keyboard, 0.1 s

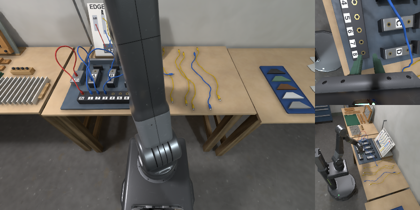R -94 561 529, -13 97 20, 5 -19 98, 26. Base. Head 0 55. Camera 1514, 0 82 57, 100 0 0

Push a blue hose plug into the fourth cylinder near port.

> d13 w4 q2 l3
